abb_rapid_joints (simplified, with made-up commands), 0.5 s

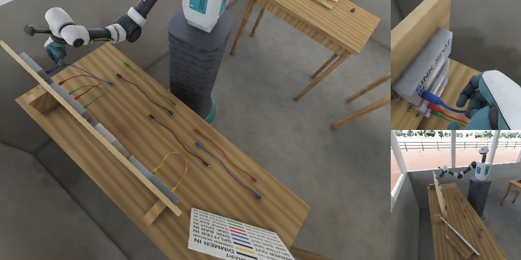R joints 48 17 75 -11 -103 96, 600 -436 275, 45 18 -88, -16 -95 -28, 13, tips 17 27 106, 17 67 108, 7 44 74, -10 41 66, -22 39 59. Torso joints 427. Base. Camera 892 315 1009, -39 -8 -92, -44 89 11
MoveAbsJ [48.0,17.1,75.0,-10.6,-102.9,95.7], v10, fine, tool0;
g_MoveTo 13.0;
Set_thumb [17.0,27.2,106.0];
Set_index [17.2,66.6,107.9];
Set_middle [6.6,43.7,73.9];
Set_ring [-9.8,40.6,66.3];
Set_little [-21.6,39.0,59.4];
Set_torso [426.8];
Set_base [0.0,0.0,0.0];

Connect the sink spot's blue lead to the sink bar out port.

MoveAbsJ [33.7,14.0,97.6,-14.7,-105.1,89.5], v200, fine, tool0;
g_MoveTo 13.5;
Set_thumb [17.0,26.4,106.6];
Set_index [16.7,67.1,107.9];
Set_middle [6.6,43.8,74.0];
Set_ring [-9.8,40.7,66.5];
Set_little [-20.6,39.5,59.5];
Set_base [-0.1,0.0,0.0];
